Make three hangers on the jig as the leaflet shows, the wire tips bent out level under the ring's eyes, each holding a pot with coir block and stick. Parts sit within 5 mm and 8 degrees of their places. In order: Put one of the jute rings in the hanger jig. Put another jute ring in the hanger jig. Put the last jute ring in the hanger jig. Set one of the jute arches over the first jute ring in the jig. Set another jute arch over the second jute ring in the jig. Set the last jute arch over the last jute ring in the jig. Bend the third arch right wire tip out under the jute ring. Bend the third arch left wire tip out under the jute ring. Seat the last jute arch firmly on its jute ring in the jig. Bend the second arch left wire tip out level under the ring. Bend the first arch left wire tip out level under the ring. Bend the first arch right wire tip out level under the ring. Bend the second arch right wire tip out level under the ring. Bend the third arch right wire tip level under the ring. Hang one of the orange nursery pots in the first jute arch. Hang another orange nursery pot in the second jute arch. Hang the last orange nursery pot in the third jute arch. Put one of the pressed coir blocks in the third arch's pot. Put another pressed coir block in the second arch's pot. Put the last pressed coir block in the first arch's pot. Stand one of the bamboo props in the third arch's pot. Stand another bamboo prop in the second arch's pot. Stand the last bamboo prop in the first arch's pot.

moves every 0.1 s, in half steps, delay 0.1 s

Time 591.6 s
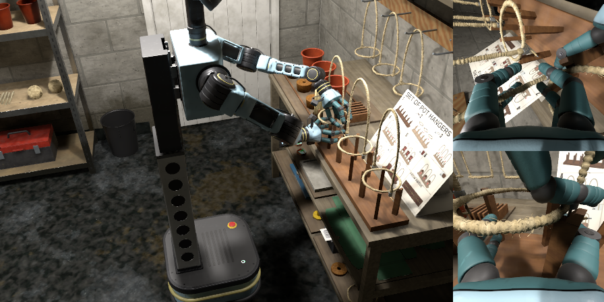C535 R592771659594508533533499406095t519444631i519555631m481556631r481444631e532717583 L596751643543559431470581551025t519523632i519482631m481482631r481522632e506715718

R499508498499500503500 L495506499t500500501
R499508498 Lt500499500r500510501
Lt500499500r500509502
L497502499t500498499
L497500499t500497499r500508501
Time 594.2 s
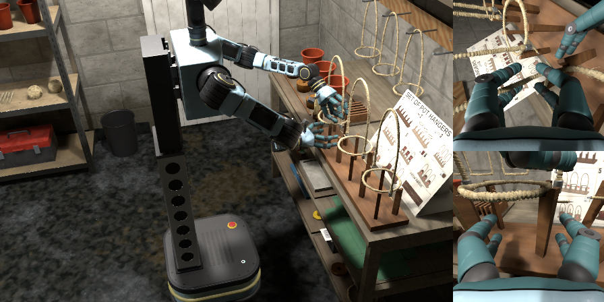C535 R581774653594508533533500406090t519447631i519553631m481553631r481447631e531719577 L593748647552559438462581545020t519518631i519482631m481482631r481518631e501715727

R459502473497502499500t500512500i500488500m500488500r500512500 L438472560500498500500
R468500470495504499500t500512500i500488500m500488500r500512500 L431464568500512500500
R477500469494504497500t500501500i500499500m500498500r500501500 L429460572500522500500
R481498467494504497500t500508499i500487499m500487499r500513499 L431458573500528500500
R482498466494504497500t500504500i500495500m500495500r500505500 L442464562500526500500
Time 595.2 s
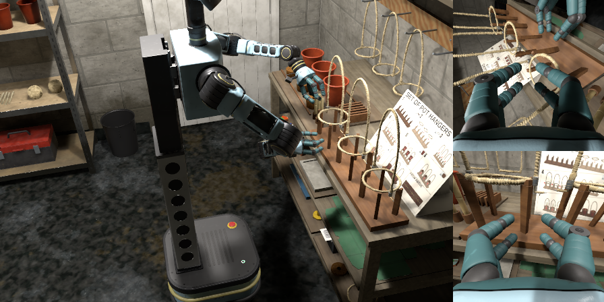C535 R571774640596509528528491405041t519470631i519528631m481529631r481471631e530719568 L573737668543559431469581550020t519518631i519482631m481482631r481518631e486709747

Rm500503500r500497500
hold
R499498498
hold
R499496498 L497496499e501492502
R500488500e502486503 L497488499e501484502
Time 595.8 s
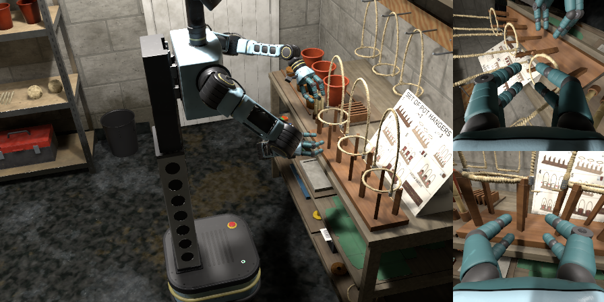C535 R570774639596509527528490404050t519467631i519533631m481533631r481467631e530719568 L573737668542559431469581550020t519518631i519482631m481482631r481518631e486709747

R500474500e502474503 L497474499e503470501
R497458499e502460503 L497458499e503458501
R497444499e502448499 L499444498e503450501
R499434498e502442496 L499434498e503444501
R499436498e503442498 L499436498e502444499
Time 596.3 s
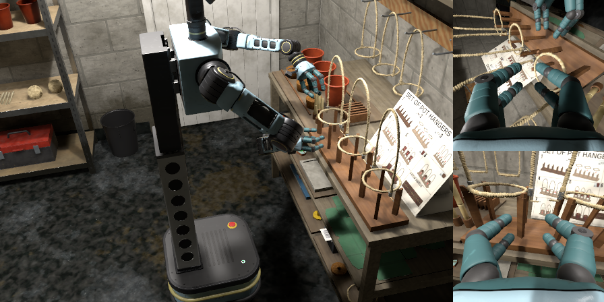C535 R570766639596509527528490404050t519467631i519533631m481533631r481467631e530711568 L573728668542559431469581550020t519518631i519482631m481482631r481518631e486701748

R499440498e502444499 L497440499e502446499
R499444498e501446502 L497444499e502448499
R499444498e500446500 L497444499e502448499
R497448499e499448503 L496448498e502448499
R497448499e499448503 L498448497e502448499
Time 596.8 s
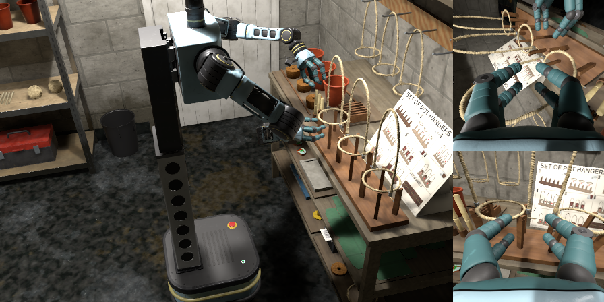C535 R570754639596509527528490404050t519467631i519533631m481533631r481467631e531699568 L573716668542559431469581550020t519518631i519482631m481482631r481518631e486689748

R497448499e499448503 L499448498e502448499
R499448498e498448501 L499446498e502448499
R499446498e498448501 L497446499e502448499
R499444498e500446500 L497444499e502446499
R497444499e501446502 L497444499e502446499
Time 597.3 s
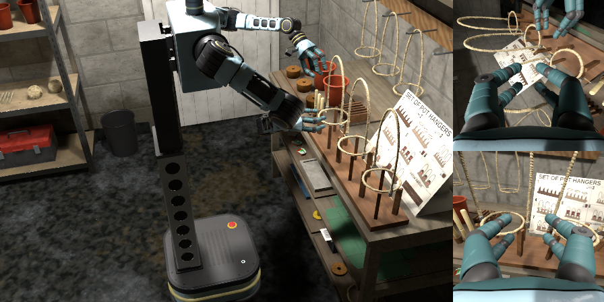C535 R570743639596509527528490404050t519467631i519533631m481533631r481467631e530688568 L573706668542559431469581550020t519518631i519482631m481482631r481518631e486678748

R497446499e499446503 L497446499e502448499
R497456499e497450506 L497456499e501450497
R499468498e497462506 L499468498e501462497
hold
hold
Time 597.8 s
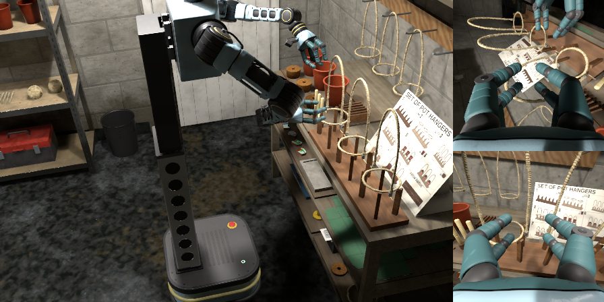C535 R570735639596509527528490404050t519467631i519533631m481533631r481467631e530679568 L573698668542559431470581550020t519518631i519482631m481482631r481518631e486669748

hold
hold
R500504484504512507500t500490500i500510500m500510500r500490500 L484510509511506496500t500505500i500495500m500495500r500505500
R504510467509524516500t500478500i500522500m500522500r500478500 L467526519524514490500
R506520448516538528500t500477500i500523500m500523500r500477500 L450544534541522483500
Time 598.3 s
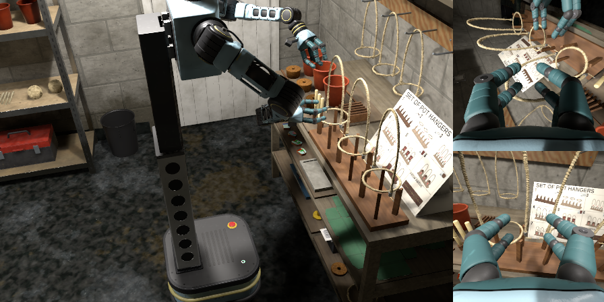C535 R571736637597512522523493403069t519457631i519542631m481541631r481459631e530680568 L572699669541562433473579555027t519522631i519479631m481479631r481521631e485669749

R509526432520550534500 L438556544552528478500m500498500
R508530423526558540500 L428564554562534475500
R505532418528564544500 L421568563566540475500m500499500
R498534418529568546500m500502500r500498500 L421568570569544476500
R487534419531570545500 L420566573570546477500
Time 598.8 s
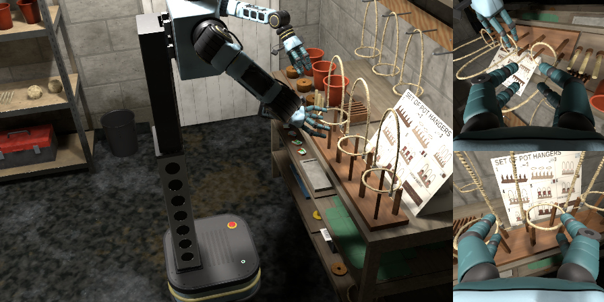C535 R572743621592538488483512402099t519442631i519557631m481557631r481443631e526682563 L558713681540578453502551586030t519523631i519477631m481477631r481523631e476664755

R478534423533570543500 L422562576570548482500
R469534428533570541500 L424556580570550484500
R463532433533570541500 L429550581569552487500
R458532441533570541500 L433548583567552488500
R455528452535570540500 L439542585568554490500
